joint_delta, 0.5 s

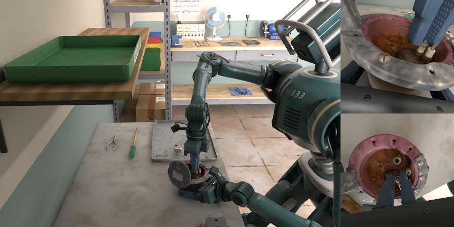R joints 104 7 -112 90 -75 71 102, 436 24 94, 0 0 -100, -42 -91 0, 12. L joints 1 26 -33 116 -151 29 -5, 450 35 24, 70 -65 -29, -68 -74 2, 99. Torso joints 351. Base. Camera 568 956 703, -5 -92 -39, -100 5 -1

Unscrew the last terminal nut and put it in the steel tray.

R494500506498495506428494 L499500500501500499500490
